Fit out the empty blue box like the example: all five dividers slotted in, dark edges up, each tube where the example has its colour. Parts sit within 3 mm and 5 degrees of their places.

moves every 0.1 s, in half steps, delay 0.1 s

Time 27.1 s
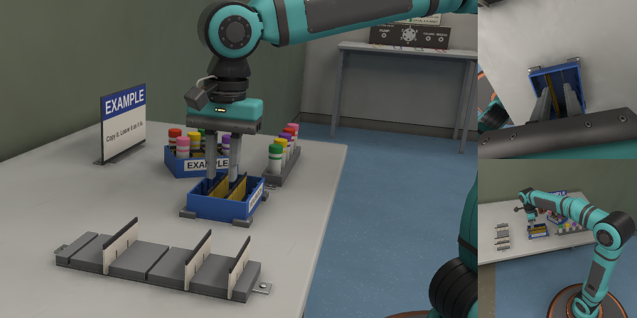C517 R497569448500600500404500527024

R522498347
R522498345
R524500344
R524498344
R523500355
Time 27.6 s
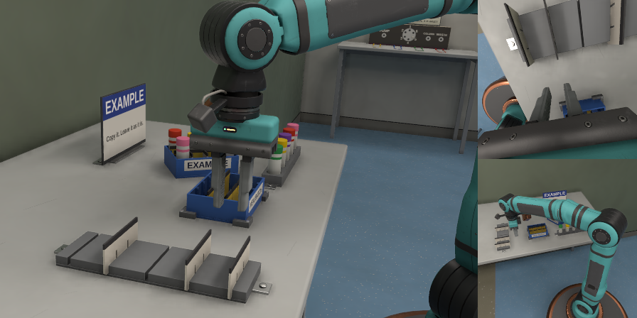C517 R502569415500600501404500527024

R519502371
R515502403
R510504437
R506502467
hold
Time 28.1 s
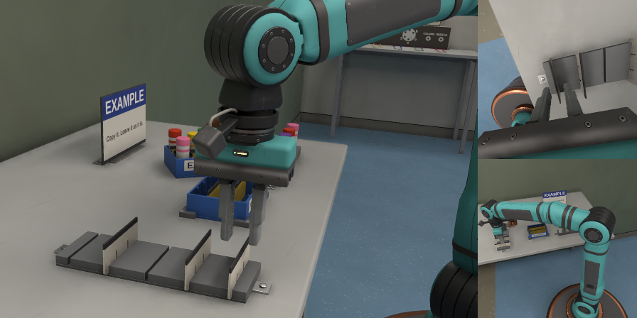C517 R504570396500600501404500527024

hold
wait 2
R502506501
R503514503
R503526503
R503532503
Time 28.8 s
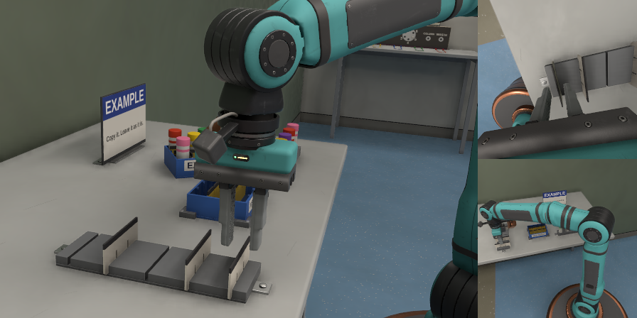C517 R504571395500600500404500527024

R501530502
R501522502
R501512502
hold
hold
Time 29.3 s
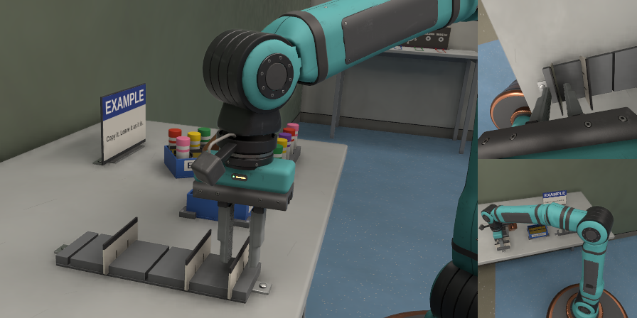C517 R504577396500600500404500527024

R502496501500500500476
hold
hold
R502498501
R502496501
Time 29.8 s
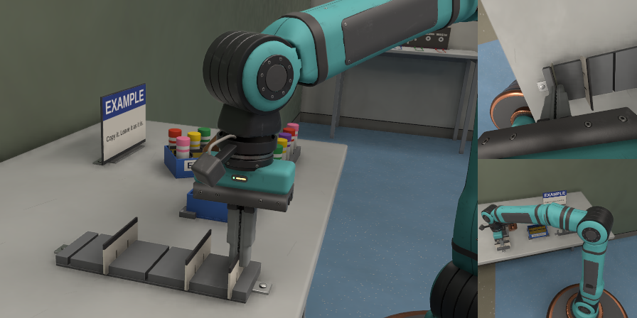C517 R504577396500600500404500527001

R502488501
R502472501
R502444501
R502422506501498502500
R501420518501488502500
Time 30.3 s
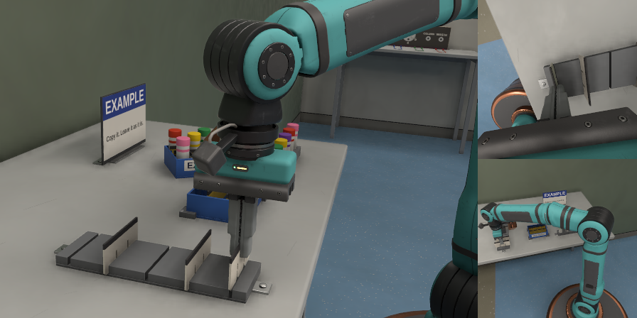C517 R504572396500600500404500527001

R500434537501478502500
R501458558502464501500
R500478574502456502500
R500490581505450503500
R501496584504448504500
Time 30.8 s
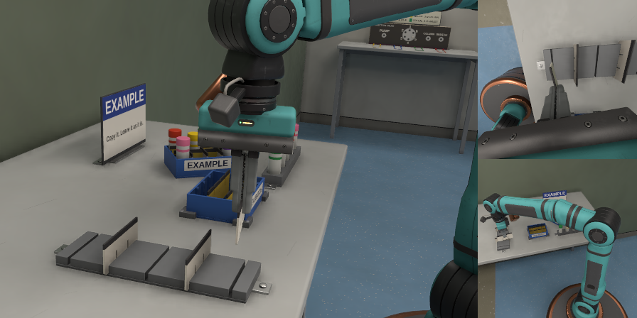C517 R504562404499600501400499508001

R501496586504448504500
R500498586504448502500
R500498587506448503500
R499498586505448503500
R499496585505446504500
